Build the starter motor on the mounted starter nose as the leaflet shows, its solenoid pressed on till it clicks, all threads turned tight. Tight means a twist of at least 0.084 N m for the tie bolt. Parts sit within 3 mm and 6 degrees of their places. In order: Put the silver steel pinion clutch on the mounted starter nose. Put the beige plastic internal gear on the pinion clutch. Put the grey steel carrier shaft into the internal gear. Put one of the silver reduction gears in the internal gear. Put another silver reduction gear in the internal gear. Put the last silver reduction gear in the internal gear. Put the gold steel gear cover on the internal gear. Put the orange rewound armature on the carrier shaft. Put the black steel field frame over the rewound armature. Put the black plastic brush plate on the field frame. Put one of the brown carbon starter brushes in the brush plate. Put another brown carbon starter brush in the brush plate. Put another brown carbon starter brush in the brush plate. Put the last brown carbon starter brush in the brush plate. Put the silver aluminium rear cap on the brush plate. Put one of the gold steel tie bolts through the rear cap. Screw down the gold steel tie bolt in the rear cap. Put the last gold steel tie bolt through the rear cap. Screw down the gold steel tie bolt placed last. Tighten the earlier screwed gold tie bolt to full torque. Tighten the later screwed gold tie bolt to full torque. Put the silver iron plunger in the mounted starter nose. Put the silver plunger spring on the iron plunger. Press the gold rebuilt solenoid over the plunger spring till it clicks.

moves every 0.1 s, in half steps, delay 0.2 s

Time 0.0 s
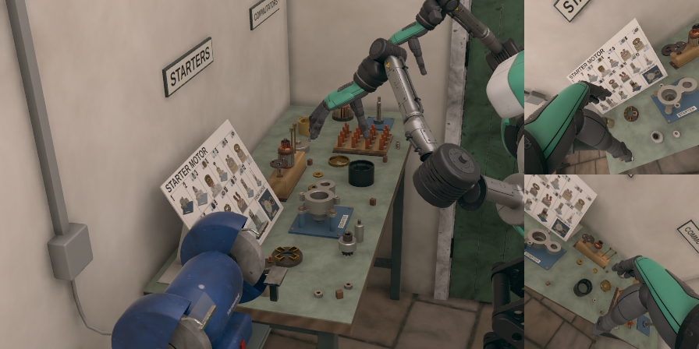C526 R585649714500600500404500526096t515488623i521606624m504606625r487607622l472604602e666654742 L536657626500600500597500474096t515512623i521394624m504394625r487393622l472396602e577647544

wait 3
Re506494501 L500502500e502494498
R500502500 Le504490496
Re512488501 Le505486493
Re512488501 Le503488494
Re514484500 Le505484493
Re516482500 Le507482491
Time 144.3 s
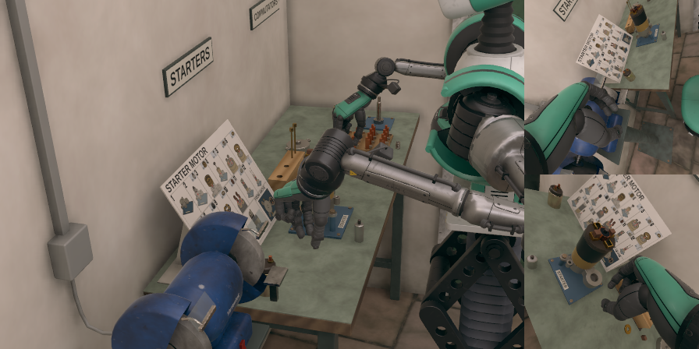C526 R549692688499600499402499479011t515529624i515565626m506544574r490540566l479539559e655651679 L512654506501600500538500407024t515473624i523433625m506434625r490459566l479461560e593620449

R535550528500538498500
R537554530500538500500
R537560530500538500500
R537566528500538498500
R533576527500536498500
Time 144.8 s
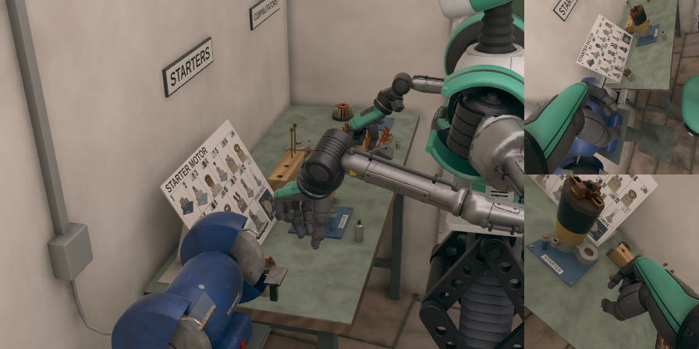C526 R559705696500600499401500514011t515529624i515565626m506544574r490540566l479539559e663657667 L512654506501600500537500407024t515473624i523433625m506434625r490459566l479461560e593620449

R529584525502530500500
R520574516502520500500
R511554507500510500500
R502528502
hold
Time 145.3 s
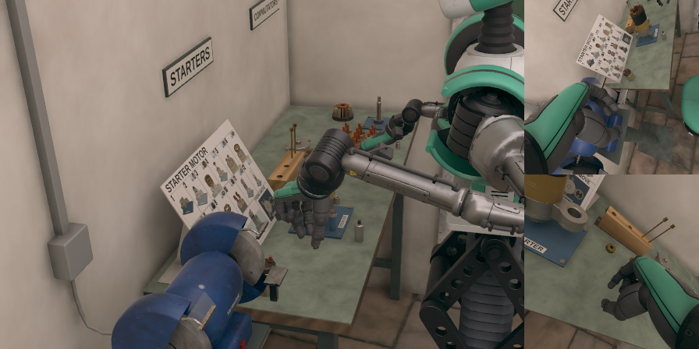C526 R566725701501600499408501539011t515529624i515565626m506544574r490540566l479539559e664664658 L512654506501600500538500407024t515473624i523433625m506434625r490459566l479461560e593620449

hold
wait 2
B500499500
B500495500
B500487500
B500477500
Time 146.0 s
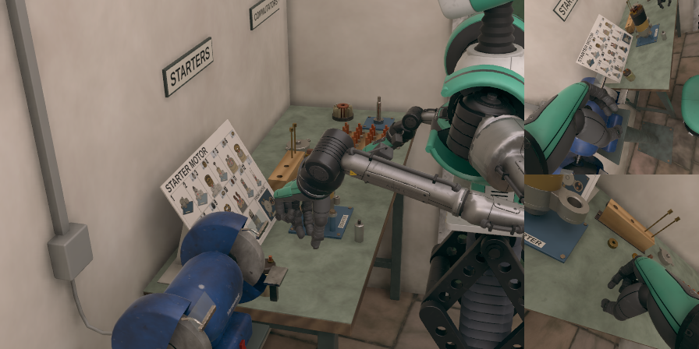C526 R566727702501600499408501540011t515529624i515565626m506544574r490540566l479539559e664664658 L512654506501600500538500407024t515473624i523433625m506434625r490459566l479461560e593620450

R503504508500500500500 B501468500
B501460501
B501454501
B500450500
B500449500
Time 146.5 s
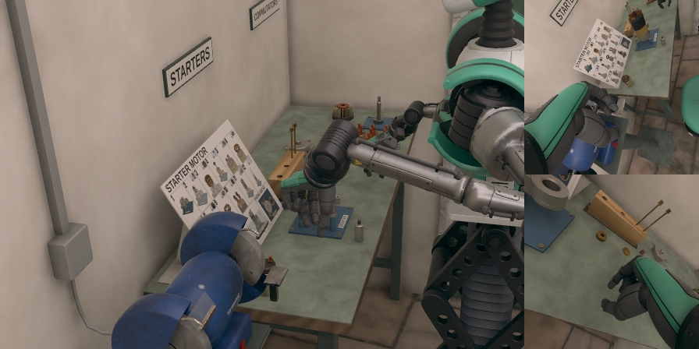C526 R570727716501600500408501540011t515529624i515565626m506544574r490540566l479539559e669664675 L517654521501600500538500407024t515473624i523433625m506434625r490459566l479461560e599620467

B500448501
R500498498 B501449501
B501452500
B501457500
B500463500
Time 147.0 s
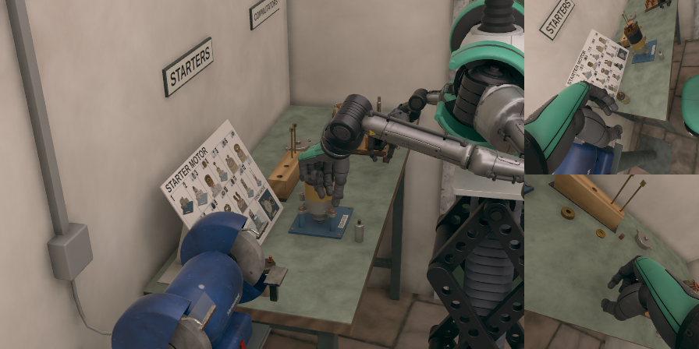C526 R579727742501600500408501539011t515529624i515565626m506544574r490540566l479539559e677664701 L525654547500600500538500407024t515473624i523433625m506434625r490459566l479461560e607620493

B500471501
B500480500
B500490500
hold
hold
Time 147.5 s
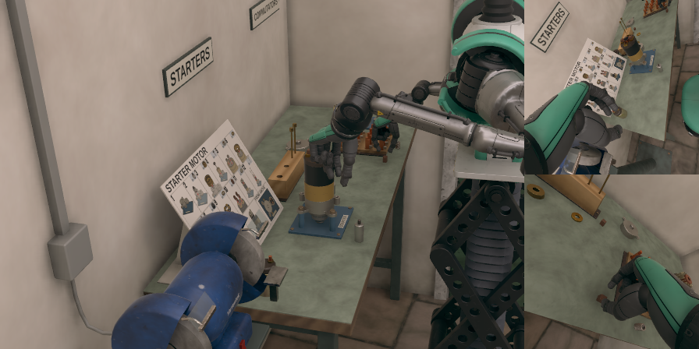C526 R583727758501600499408501539011t515529624i515565626m506544574r490540566l479539559e681664714 L530653563500600500538500407024t515473624i523433625m506434625r490459566l479461560e611620506

hold
hold
hold
hold
hold
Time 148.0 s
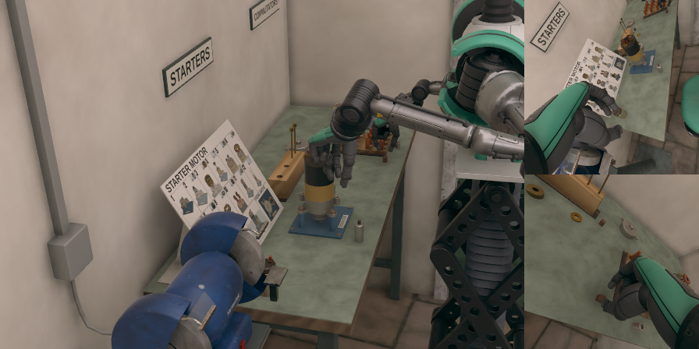C526 R583727757501600500408501539011t515529624i515565626m506544574r490540566l479539559e680664714 L530654562501600500538500407024t515473624i523433625m506434625r490459566l479461560e611620506

hold
R500502498
R502518500500502500500
R504534502
R502536502500502500500
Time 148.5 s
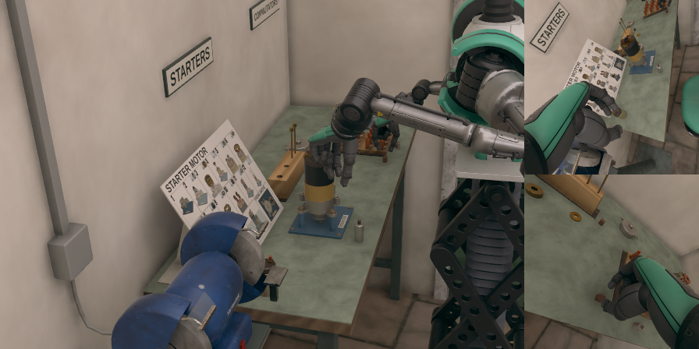C526 R583727758501600500408501539011t515529624i515565626m506544574r490540566l479539559e680664714 L530654562501600500538500407024t515473624i523433625m506434625r490459566l479461560e611620506

R500526500
R500512500
hold
R500500498
hold
